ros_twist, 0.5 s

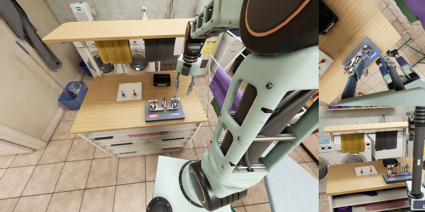R 447 79 221, -1 0 -100, -28 -96 1, 57. Camera -6 146 646, 60 9 -80, 15 -99 0

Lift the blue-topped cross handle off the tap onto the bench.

twist: {linear: {x: 0.029, y: 0.055, z: -0.104}, angular: {x: 0.01, y: -0.01, z: -0.46}}
gripper: {position: 0.056}
